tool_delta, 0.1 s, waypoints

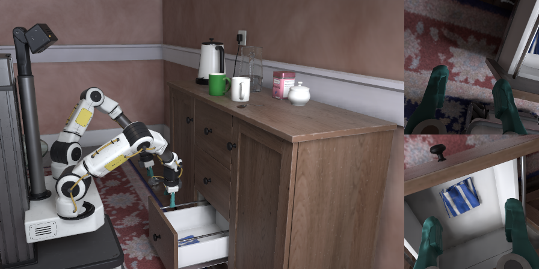R -138 747 1559, -10 97 24, -38 -26 89, 72. L -252 735 1800, 18 98 8, 39 0 -92, 52. Camera 1109, 0 28 96, 100 -1 0

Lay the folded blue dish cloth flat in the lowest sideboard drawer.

done
